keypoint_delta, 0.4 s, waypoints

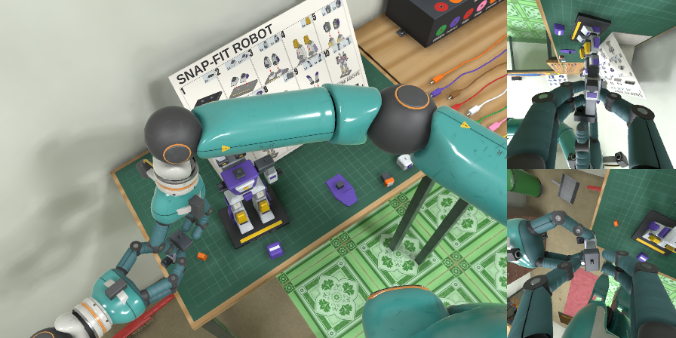R -199 659 234, -20 95 -23, 57 31 76, 30, tips 0 -24 145, 12 23 147, -12 23 147. L -227 704 224, 60 35 72, -74 -11 67, 15, tips 0 18 145, 12 -15 147, -12 -14 147. Base. Camera 898, -11 88 47, 99 12 0

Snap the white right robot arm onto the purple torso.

R500502502506503509494497491t500505500i500493499m500495500 L500500501510502491490499509t500487495i500511496m500510496 B500500500
